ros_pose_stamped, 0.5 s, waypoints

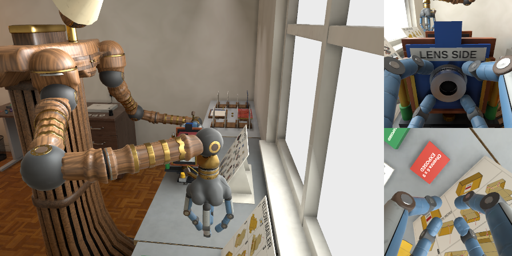R 657 -460 240, 0 0 -100, 100 -1 0, 36, tips 0 -28 179, 28 0 179, 0 28 179, -28 0 179. L 473 369 197, 0 -100 1, -71 0 70, 70, tips 0 45 178, 45 0 179, 0 -45 178, -45 0 178. Base. Camera 724 -1199 835, -14 93 -34, 99 14 -2
right_pose: {position: {x: 0.6574, y: -0.4598, z: 0.2400}, orientation: {x: 0.709, y: 0.705, z: 0.000, w: 0.002}}
right_gripper: {position: 0.0363}
right_thumb: {thumb_x: 0.0000, thumb_y: -0.0275, thumb_z: 0.1794}
right_index: {index_x: 0.0280, index_y: 0.0004, index_z: 0.1790}
right_middle: {middle_x: -0.0001, middle_y: 0.0283, middle_z: 0.1793}
right_ring: {ring_x: -0.0279, ring_y: 0.0001, ring_z: 0.1788}
left_pose: {position: {x: 0.4734, y: 0.3688, z: 0.1969}, orientation: {x: 0.651, y: -0.271, z: 0.274, w: 0.654}}
left_gripper: {position: 0.0701}
left_thumb: {thumb_x: 0.0000, thumb_y: 0.0448, thumb_z: 0.1784}
left_index: {index_x: 0.0452, index_y: -0.0001, index_z: 0.1786}
left_middle: {middle_x: 0.0001, middle_y: -0.0449, middle_z: 0.1781}
left_ring: {ring_x: -0.0451, ring_y: -0.0001, ring_z: 0.1784}
base: {forward: 0.0000, left: 0.0000, turn_left: 0.000}

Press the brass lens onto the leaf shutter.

right_pose: {position: {x: 0.6574, y: -0.4594, z: 0.2402}, orientation: {x: 0.709, y: 0.705, z: 0.000, w: 0.002}}
right_thumb: {thumb_x: 0.0000, thumb_y: -0.0276, thumb_z: 0.1794}
right_index: {index_x: 0.0286, index_y: 0.0004, index_z: 0.1790}
right_middle: {middle_x: -0.0001, middle_y: 0.0282, middle_z: 0.1793}
right_ring: {ring_x: -0.0280, ring_y: 0.0002, ring_z: 0.1788}
left_pose: {position: {x: 0.4745, y: 0.4388, z: 0.1948}, orientation: {x: 0.667, y: -0.295, z: 0.276, w: 0.626}}
left_gripper: {position: 0.0682}
left_thumb: {thumb_x: 0.0000, thumb_y: 0.0446, thumb_z: 0.1784}
left_index: {index_x: 0.0442, index_y: -0.0003, index_z: 0.1786}
left_middle: {middle_x: 0.0001, middle_y: -0.0428, middle_z: 0.1780}
left_ring: {ring_x: -0.0455, ring_y: -0.0001, ring_z: 0.1783}
